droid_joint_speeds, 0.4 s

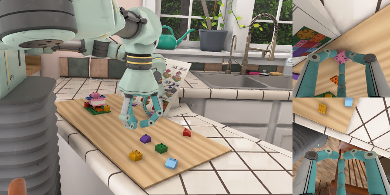R joints 117 51 -112 112 -106 100 -81, 451 -269 194, 0 0 -100, 30 -96 0, 12, tips 0 -14 133, 12 7 133, -12 7 133. L joints 87 29 -102 58 -112 91 -65, 632 260 31, 0 0 -100, 39 -92 0, 29, tips 0 21 145, 20 -10 145, -21 -10 145. Torso joints 350. Base. Camera 345 -838 442, 21 94 -28, 98 -20 5

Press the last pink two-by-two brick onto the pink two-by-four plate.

[0.00, 0.00, 0.00, 0.01, 0.00, 0.00, 0.00, 0.91, 0.000, 0.000, 0.000, 0.000, 0.000, 0.000, 0.000, 0.000, 0.000, 0.17, 0.35, -0.02, 0.66, -0.07, 0.08, 0.27, 0.90, 0.000, 0.000, 0.000, 0.000, 0.000, 0.000, 0.000, 0.000, 0.000, 0.000, 0.000, 0.000, 0.000]
